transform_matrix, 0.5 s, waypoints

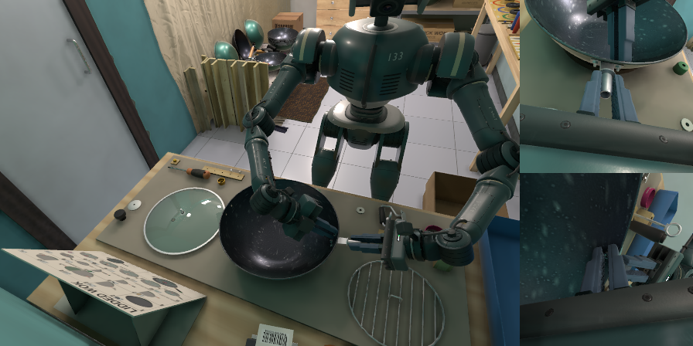R 561 1 95, -21 78 -59, -59 38 72, 7. L 580 68 105, 0 -90 -43, -100 0 0, 14. Base. Camera 1004 55 748, -63 -35 -69, -40 91 -10
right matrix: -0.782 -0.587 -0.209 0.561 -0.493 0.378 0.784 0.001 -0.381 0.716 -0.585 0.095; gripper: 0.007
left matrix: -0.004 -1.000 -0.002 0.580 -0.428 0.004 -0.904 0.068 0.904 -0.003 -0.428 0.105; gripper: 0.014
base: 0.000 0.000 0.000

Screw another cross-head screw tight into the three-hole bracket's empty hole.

right matrix: -0.954 -0.117 -0.277 0.560 -0.299 0.468 0.832 0.004 0.032 0.876 -0.481 0.096; gripper: 0.004
left matrix: -0.001 -1.000 0.000 0.580 -0.424 0.000 -0.906 0.068 0.906 -0.001 -0.424 0.105; gripper: 0.000
